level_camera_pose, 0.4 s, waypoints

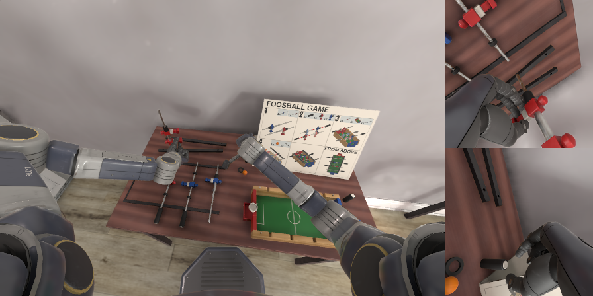R 119 618 446, 41 90 17, -39 1 92, 17, tips 15 25 124, 15 69 125, 6 43 75, -10 40 66, -22 39 60. L -194 555 451, 0 3 100, 7 -100 3, 8, tips 15 -35 123, 24 -59 125, 6 -57 124, -10 -41 59, -20 -38 54. Base. Head 0 53. Camera 701, 0 80 60, 100 0 0
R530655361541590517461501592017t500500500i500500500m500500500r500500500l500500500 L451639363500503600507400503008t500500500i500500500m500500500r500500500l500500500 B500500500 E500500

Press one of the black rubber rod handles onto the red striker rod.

R530665361540590517461500592016 L451639363500503600507400503000t503478491i497513495m499510495r500501500l501499500
